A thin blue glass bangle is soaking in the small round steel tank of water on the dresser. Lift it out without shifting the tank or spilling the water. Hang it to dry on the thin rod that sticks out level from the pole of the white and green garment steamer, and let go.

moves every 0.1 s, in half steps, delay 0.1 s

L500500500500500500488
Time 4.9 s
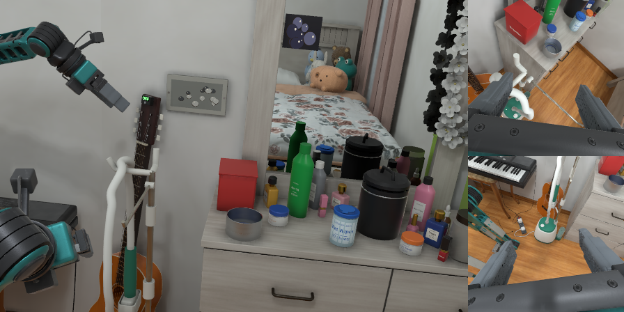C519 R442600403488559580591474533094e397607324 L436574535569568525547485413094e337558555

L517508504
L543520508500500500476
L570534511498500499500
L587540514498500499474
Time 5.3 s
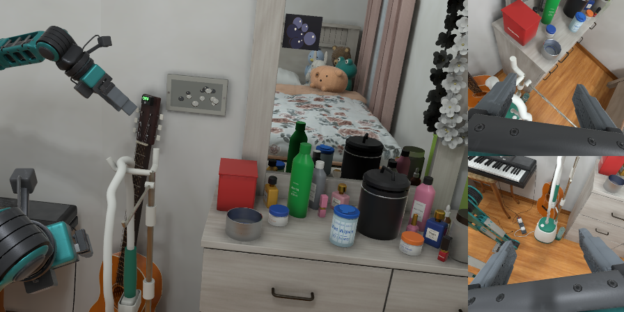C519 R442600403488559580591474533094e397607324 L443577536569568525547484413080e341559556

L595540517499500497500
L597540518499500497480
L598540516
L600542517498498499485
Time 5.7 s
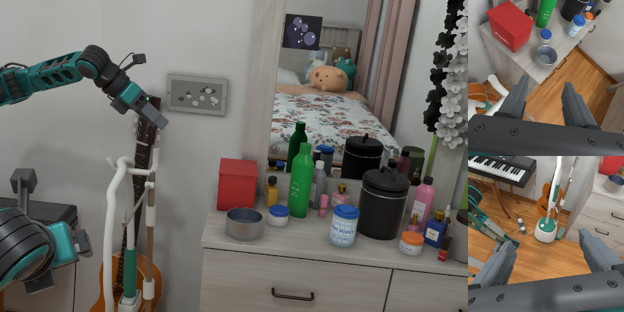C519 R441600403488559580591474533094e397607324 L463587540569568524546483413046e361573558

L600540517e588564468
L598540516499500497485
L598540516
L598542516499500497485
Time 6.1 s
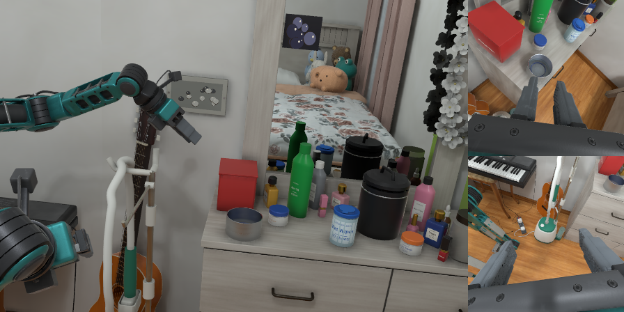C519 R442600403488559580591474533094e397606324 L483595543570568523547482414026e381588552

L598544516
L596546515499500494500
L594548516
L588550517
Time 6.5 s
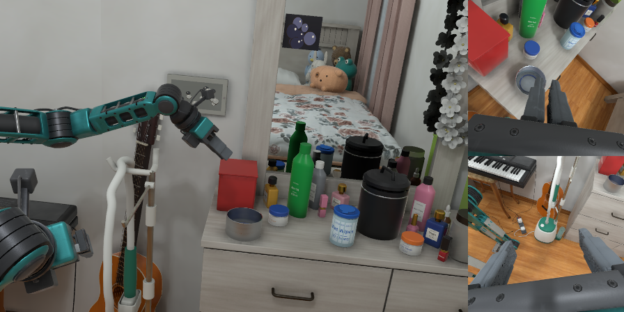C519 R442600403488559580591474533094e397606324 L506607547571567522547480414011e397594541

L576548513499498497500
L556540510
L534524507
L514508505
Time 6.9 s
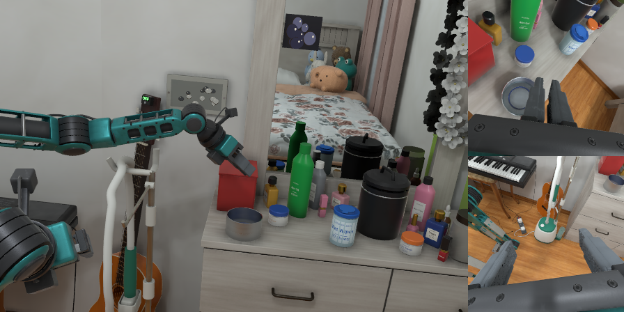C519 R442600403488559580591474533094e397606324 L521617550571567522547479414011e409594529

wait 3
L500498500
hold
L502498501
hold
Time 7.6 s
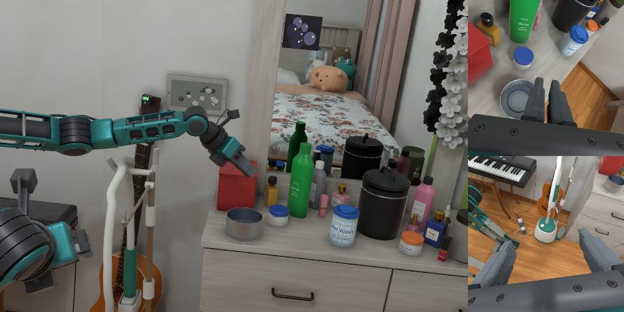C519 R442600403488559580591474533094e397606324 L522617550571566523547479414011e411593527

L500498500
hold
hold
hold
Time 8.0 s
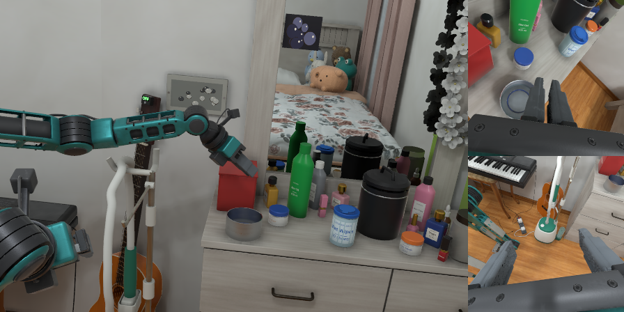C519 R442600403488559580591474533094e397606324 L522617550571566523547479414011e411593527

Le497490508
Le494478515
Le494476515
Le494478513
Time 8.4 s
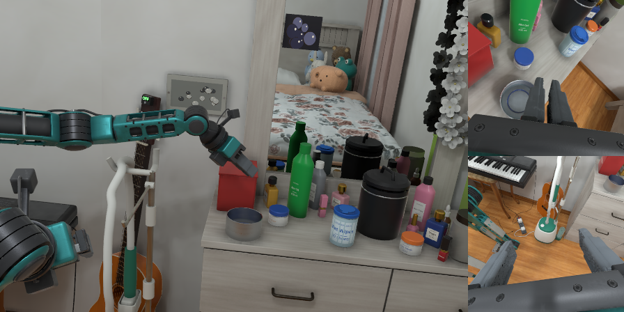C519 R442600403488559580591474533094e397607324 L522617551571566523547479414011e410591529

Le495478511
Le496476509
Le494476508
Le495476507
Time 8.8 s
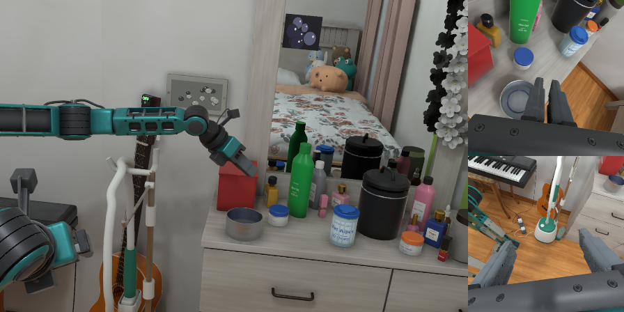C519 R442600403488559580591474533094e397607324 L522617551571566523547479414011e410586531

Le498472506
Le499472504
Le498474503
Le499474502
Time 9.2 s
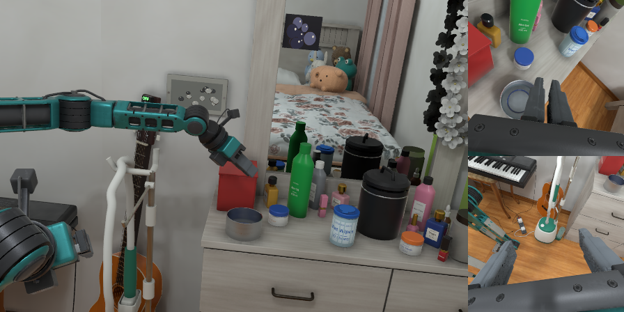C519 R442600403488559580591474533094e397607324 L522617551571566523547479414011e409580533

Le502476501
Le500476500
Re500498500 Le501478498
Le501476496
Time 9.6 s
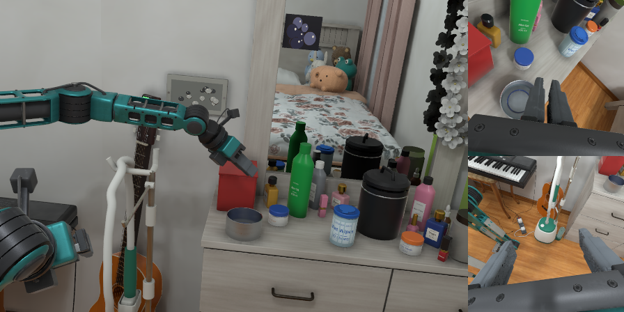C519 R441600403488559580591474533094e397607324 L522617551571566523547479414011e409575533

Le502474494
hold
hold
hold
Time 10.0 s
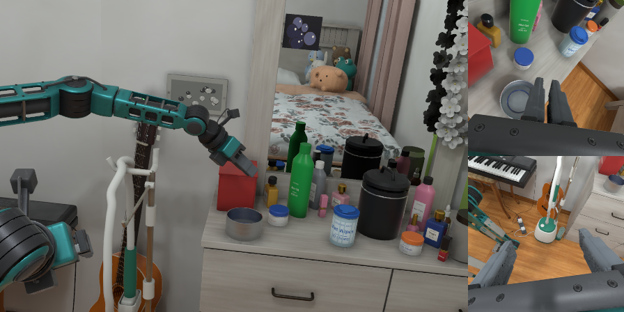C519 R442600403488559580591474533094e397607324 L522617551571566523547479414011e410570532

R500502500 L500504500
R500514500e500514500 L500514500e500510500
R500530500e500530500 L500528500e499526502
R500542500e500542500 L500542500e499540502
R500550500e497546501 L500552500e500546500
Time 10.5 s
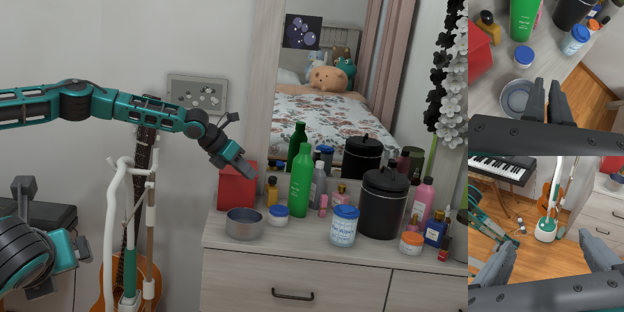C519 R441602403488559580591474533094e396610324 L522619551571566523547479414011e410573532

R500550500e496544499 L500550500e500544500
R500540500e500538500 L500538500e500538500
R500536500e503538499 L500536500e499538502
R500540500e502540501 L500540500e500542500
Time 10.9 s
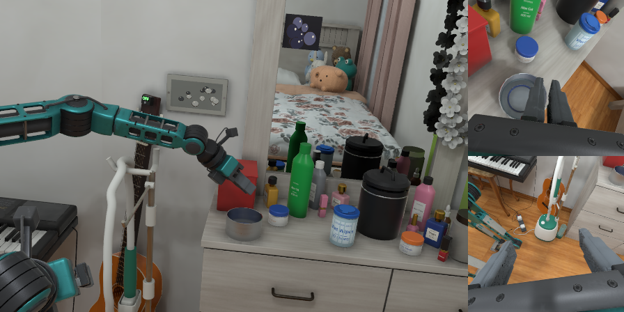C519 R442613403488559580591474533094e396619324 L522630551571566523547479414011e410583532

R500540500e500540500 L500540500e500540500
R500538500e500540500 L500538500e500538500
R500530500e504536501 L500530500e499534502
R500516500e504522501 L500516500e499522502
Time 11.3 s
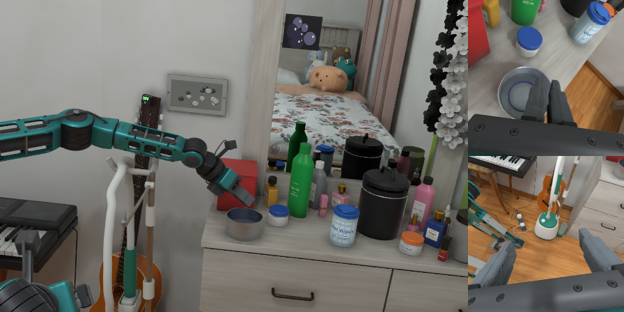C519 R441622403488559580591474533094e396628324 L522639551571566523547479414011e410592532

hold
hold
hold
hold
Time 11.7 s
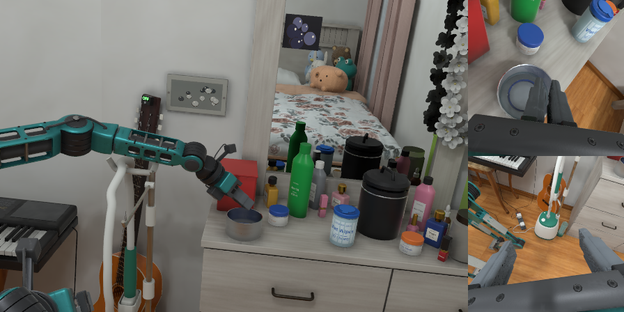C519 R441624403488559580591474533094e397631324 L522641550571566523547479414011e410594532

L511518505493496495500
L520536509487492494500
L522550507486490495500
L518550505491492496500
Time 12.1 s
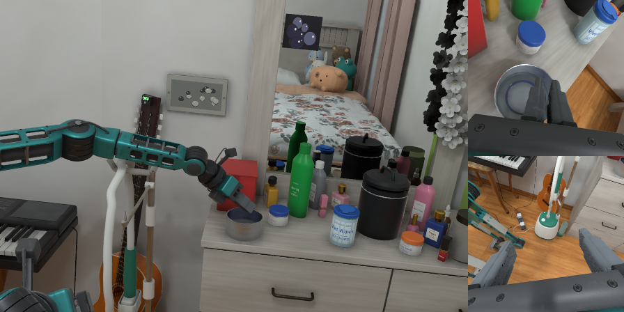C519 R441624403488559580591474533094e397631324 L524645552572566521549473417011e412598529

L513548502
L510542500498498499500
L507532500
L504522498
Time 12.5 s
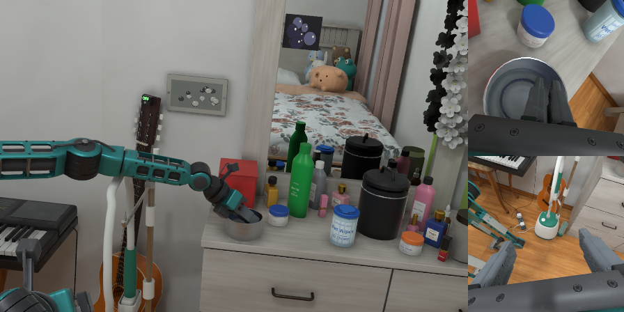C519 R441624403488559580591474533094e397631324 L527655552573565521552469420011e417607522

L501512498
hold
hold
hold
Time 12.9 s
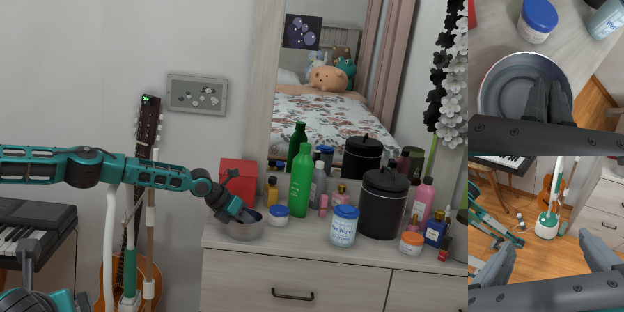C519 R441624403488559580591474533094e397631324 L527659552573565521552469420011e418610519

hold
hold
L500502500
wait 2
L501506498
L501510498
L501510498
L500508500
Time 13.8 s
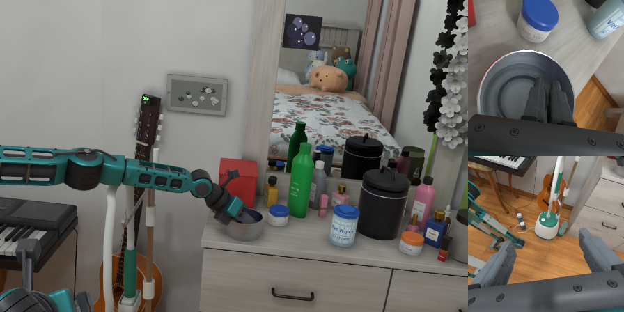C519 R441624403488559580591474533094e397631324 L528660552573565521552468420011e419610517

L498508503503502502500
L494508508505504503500
L493508510507506505500
L492508512508506506500
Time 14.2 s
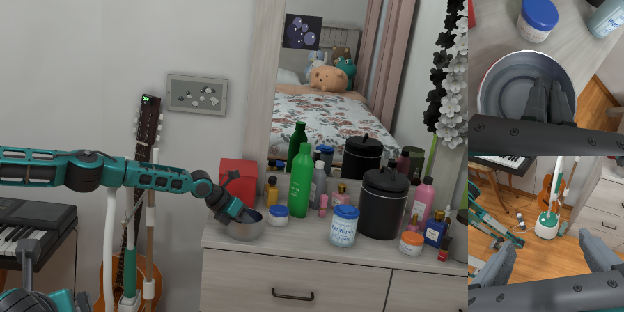C519 R441624403488559580591474533094e397631324 L528660552573565521551470419011e419611516

L495508507
hold
hold
L499502502
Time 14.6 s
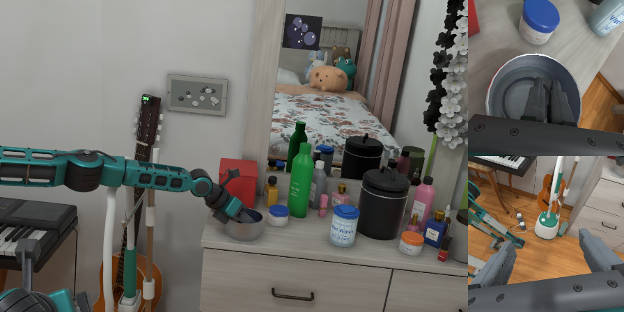C519 R441624403488559580591474533094e397631324 L527660554572566522549474417011e419611516

L498496499499500502500
L502496494497498501500
L505500489
L505506489
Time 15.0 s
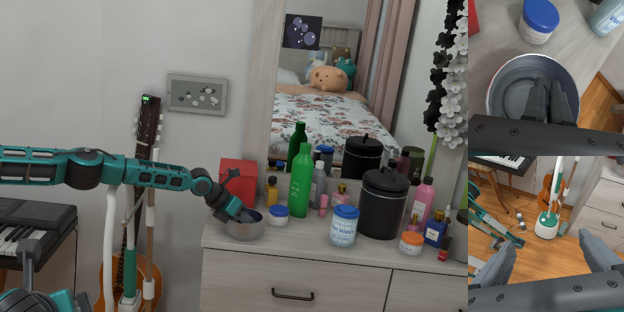C519 R441624403488559580591474533094e397631324 L527659553572566521549473417011e419610517

L499510497
hold
L500508500
L501504498500500500500
